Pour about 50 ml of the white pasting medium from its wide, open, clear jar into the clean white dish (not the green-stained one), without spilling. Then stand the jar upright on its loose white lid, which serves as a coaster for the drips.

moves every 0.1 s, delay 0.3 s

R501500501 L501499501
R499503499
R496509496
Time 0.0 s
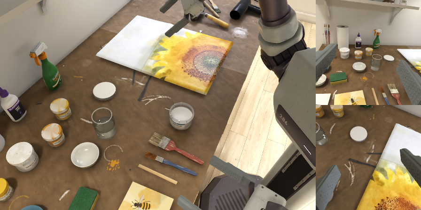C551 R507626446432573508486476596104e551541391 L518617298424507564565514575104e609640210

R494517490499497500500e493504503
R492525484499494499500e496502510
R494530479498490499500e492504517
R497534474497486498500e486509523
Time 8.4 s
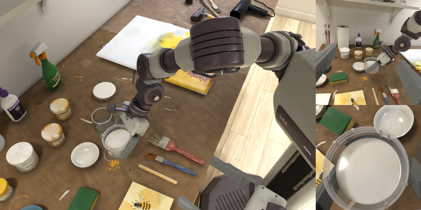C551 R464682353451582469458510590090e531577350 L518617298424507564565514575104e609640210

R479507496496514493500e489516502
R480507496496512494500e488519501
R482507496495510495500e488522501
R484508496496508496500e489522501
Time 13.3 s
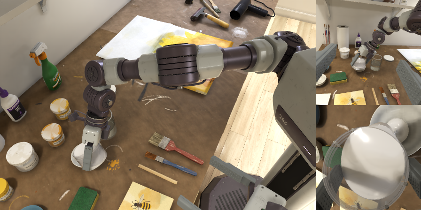C551 R444690346477589460506543590090e514600363 L518617298424507564565514575104e609640210

R501498501499500499500
hold
R501498501499500499500
hold
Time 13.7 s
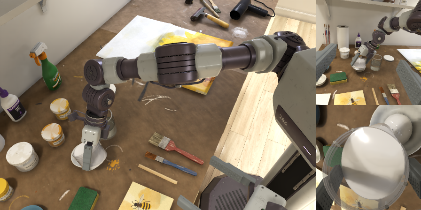C551 R444690346478588459507544590090e513601364 L518617298424507564565514575104e609640210

R502498501499500499500
hold
R502499501499500500500
R502499501498500499500
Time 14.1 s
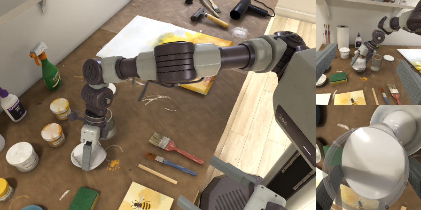C551 R444690346479588458507544589090e513601365 L518617298424507564565514575104e609640210

hold
R501498502
R501498502499500500500
R501498501499500499500
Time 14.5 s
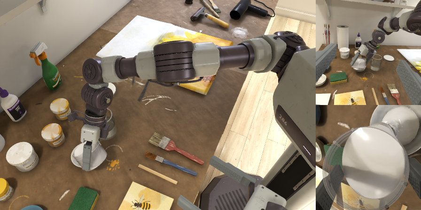C551 R444690346480588456508546589090e512601366 L518617298424507564565514575104e609640210

R502498501
R502498501499500499500
hold
hold
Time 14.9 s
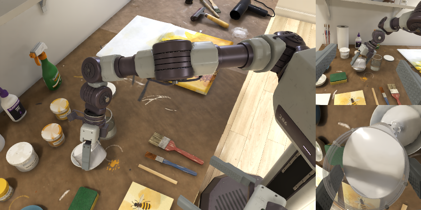C551 R444690346481588456509547588090e512602368 L518617298424507564565514575104e609640210

hold
hold
hold
hold
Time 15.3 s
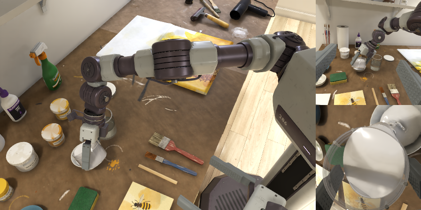C551 R444690346482587455509547588090e511602369 L518617298424507564565514575104e609640210

hold
hold
hold
hold
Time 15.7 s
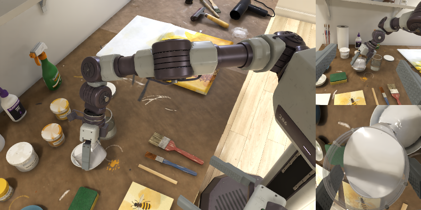C551 R444690346482587455509547588090e511602369 L518617298424507564565514575104e609640210

hold
R501499501501500502500
R501500501503500504500
R501500502505500506500
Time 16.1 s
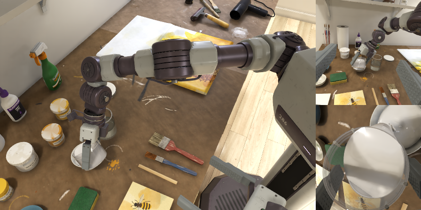C551 R444690346482587455509547588090e511602369 L518617298424507564565514575104e609640210

R501500502507500508500
R500500502509500510500
R499500502509500510500
R499501503508500509500
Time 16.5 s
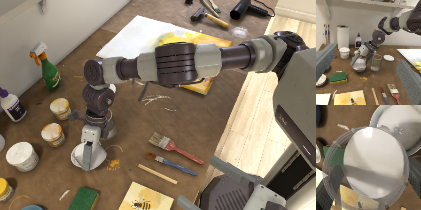C551 R444690346475588461506542591090e514600361 L518617298424507564565514575104e609640210

R500501503506500508500
R500500503505500506500
R500499503503500504500
R501499502502500502500
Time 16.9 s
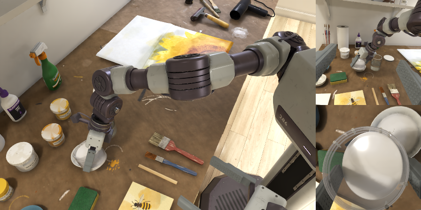C551 R443691347463588471501531595090e520600350 L518617298424507564565514575104e609640210

hold
hold
hold
hold
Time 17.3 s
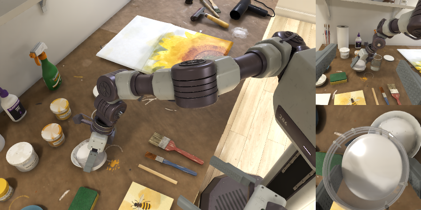C551 R443691347460588474500528596090e522600347 L518617298424507564565514575104e609640210

hold
hold
hold
hold
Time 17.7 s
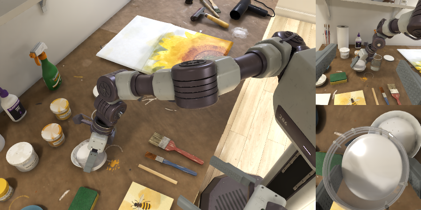C551 R443691347460588474500528596090e522600347 L518617298424507564565514575104e609640210

hold
R501499502e497498505
Re495492510
Re495487513
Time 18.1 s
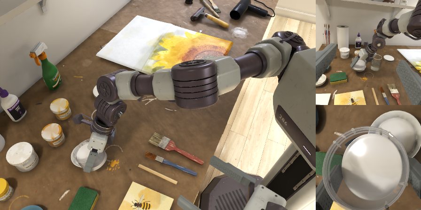C551 R443691347460588474500528596090e522600347 L518617298424507564565514575104e609640210

R501498501e495488513
R501497502e495489513
R500492502500500501500e498490509
R499488504501500502500e501490505
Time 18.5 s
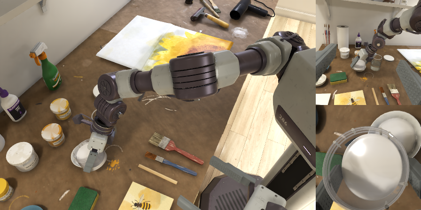C551 R443692347460588474500528596090e521595351 L518617298424507564565514575104e609640210

R496485507504500505500e504492498
R493483509506500507500
R490482510508500509500
R487483514509500511500
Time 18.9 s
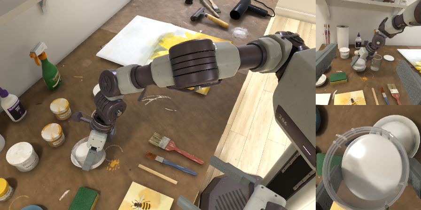C551 R442689348459588475499527596090e521591353 L518617298424507564565514575104e609640210

R482482518510500513500
R478481523511501513500e504504492
R474481531510501512500e497502503
R470482538508501510500
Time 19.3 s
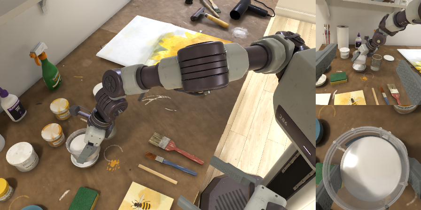C551 R437682353447584486496515599090e525589348 L518617298424507564565514575104e609640210

R471485544
R474489546501501502500
R479492550500502501500e477510533
R485495551e480510532
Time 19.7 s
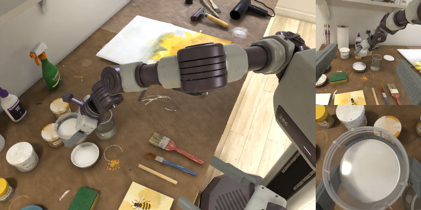C551 R425675366435576497496500600090e525590348 L518617298424507564565514575104e609640210

R491499552500502500500e482513530
R496501554e484514529
R503507553
R508509552500501501500
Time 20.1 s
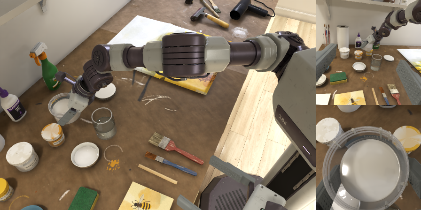C551 R417672386434575499498500600090e517592361 L518617298424507564565514575104e609640210

R514513551500502500500
R518515549500502500500
R521518545
R523519542500501500500
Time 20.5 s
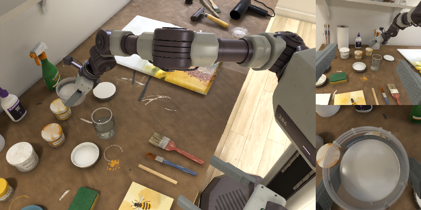C551 R418676408434575500500500600090e512596373 L518617298424507564565514575104e609640210

R523521537
R522520532
R520520527
R517519523
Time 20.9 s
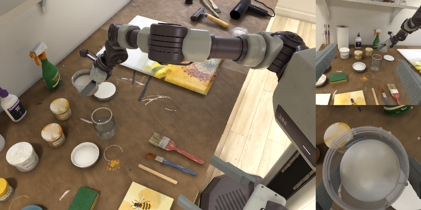C551 R427684426434575501502500600090e509599383 L518617298424507564565514575104e609640210

R514517518e497511515
R511515514e498509513
R508512510
R506509507
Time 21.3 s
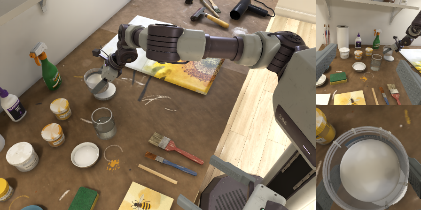C551 R435693437435576501502500600090e507605390 L518617298424507564565514575104e609640210

R504504503
R502500501
hold
hold
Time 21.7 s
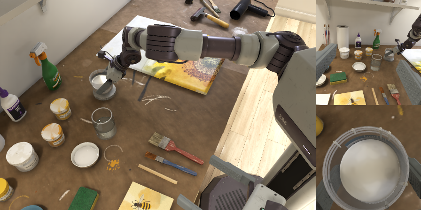C551 R437698441435576501502500600090e506608394 L518617298424507564565514575104e609640210

hold
hold
R502498499
R502498498
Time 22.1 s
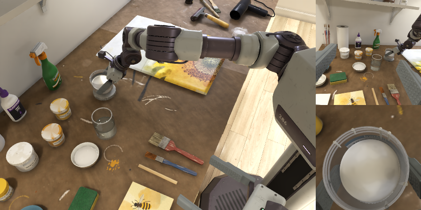C551 R437698441435576501502500600090e506609395 L518617298424507564565514575104e609640210

hold
hold
hold
hold
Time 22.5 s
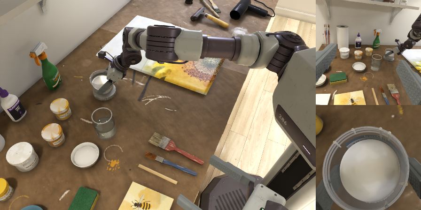C551 R437698441435576501502500600090e506608394 L518617298424507564565514575104e609640210

R501500500
R501502500
R501504500
R502504500
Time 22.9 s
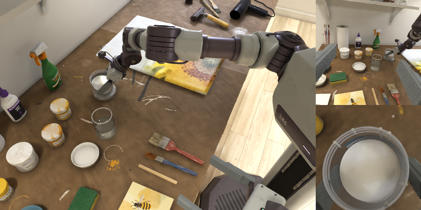C551 R437698441435576501502500600090e506608394 L518617298424507564565514575104e609640210

R502504500
R502503500
R501503500
R502504500
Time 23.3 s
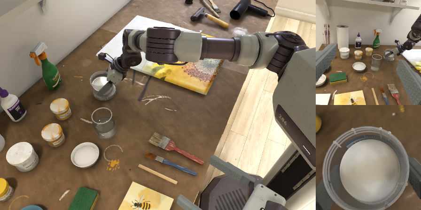C551 R437701441435576501502500600090e506610394 L518617298424507564565514575104e609640210

R501498500500500500500
hold
hold
hold
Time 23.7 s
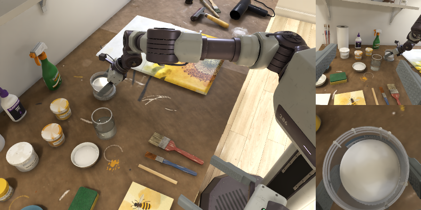C551 R437701440434575501502500600090e506611395 L518617298424507564565514575104e609640210

hold
R502498500
R502499500500500500514
hold
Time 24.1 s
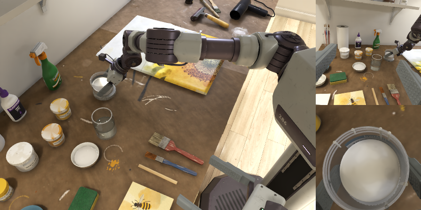C551 R437701441434575501502500600090e506611395 L518617298424507564565514575104e609640210

hold
hold
hold
hold
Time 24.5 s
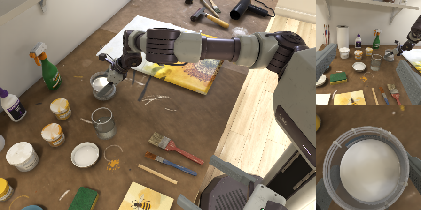C551 R437701440434575501502500600104e506611395 L518617298424507564565514575104e609640210

R501498500
R503493500
R506488500
R510482501
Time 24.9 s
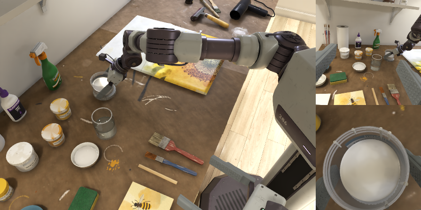C551 R437701440434575501502500600104e506611395 L518617298424507564565514575104e609640210

R513478501
R517472500
R521470499
R524467499
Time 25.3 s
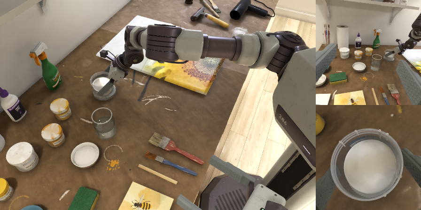C551 R441695441434575501502500600104e507605393 L518617298424507564565514575104e609640210

R526467500
R525471500
R522476501
R517483500e506483500
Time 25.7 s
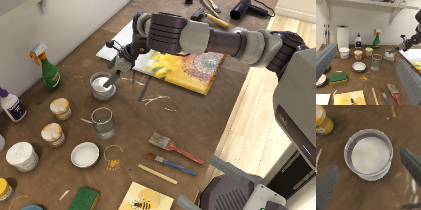C551 R449683440434575501502500600104e508597391 L518617298424507564565514575104e609640210

R511489500
R506495500
hold
hold
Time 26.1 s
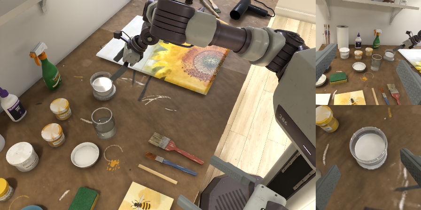C551 R457674440434575501502500600104e511588390 L518617298424507564565514575104e609640210

hold
hold
hold
R502499501
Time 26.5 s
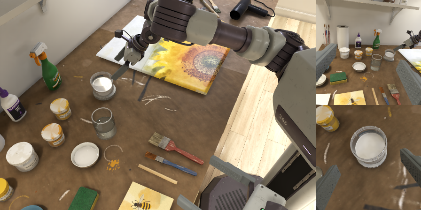C551 R457674440434575501502500600104e512587390 L518617298424507564565514575104e609640210

hold
R501500501
hold
hold
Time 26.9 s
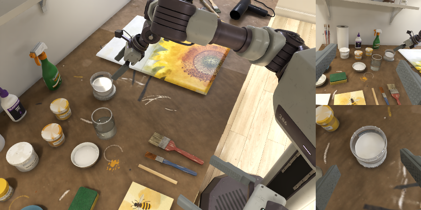C551 R457674440434575501502500600104e512587390 L518617298424507564565514575104e609640210

hold
hold
hold
hold
